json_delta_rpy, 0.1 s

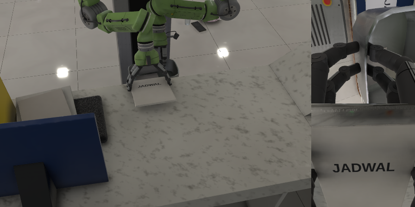R 353 -52 794, 31 0 -95, -1 100 0, 126, tips 18 -80 143, 18 81 142, -18 81 142, -18 -80 142. L 164 33 731, 36 -2 -93, 93 -7 36, 0, tips 18 3 145, 18 -11 144, -18 -9 145, -18 4 145. Camera 1248 -201 1663, -67 13 -73, 19 98 0

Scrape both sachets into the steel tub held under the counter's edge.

{"right": {"position": {"x": 15.9, "y": -11.5, "z": 10.1}, "rotation": {"roll": -0.2, "pitch": 2.0, "yaw": 0.8}}, "left": {"position": {"x": -1.1, "y": 0.1, "z": 11.0}, "thumb": {"thumb_x": -0.6, "thumb_y": 1.1, "thumb_z": 1.1}}}
